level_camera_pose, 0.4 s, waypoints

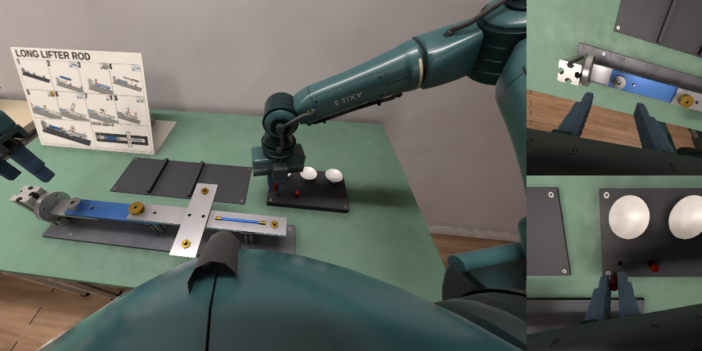R 31 417 314, 0 100 0, 99 0 11, 11. L -429 280 240, 0 100 0, 100 0 -7, 57. Base. Head -10 50. Camera 487, 0 77 64, 100 0 0
R508604328500600500599500511011 L393570310500600500600500493057 B500500500 E500500

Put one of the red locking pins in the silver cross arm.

R478585310500600500585500553000
